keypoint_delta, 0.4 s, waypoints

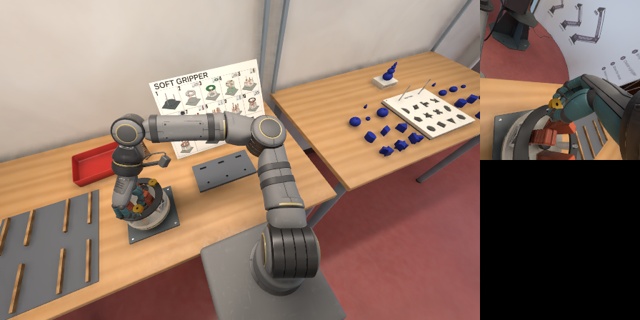R -272 503 213, 1 100 -1, -41 0 -91, 17, tips 13 25 105, 20 55 105, 5 55 105. Base. Camera 662, 0 80 59, 100 0 0

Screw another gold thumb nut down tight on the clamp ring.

R491511498493500487506500513t502515496i499493498m500493497 B500500500
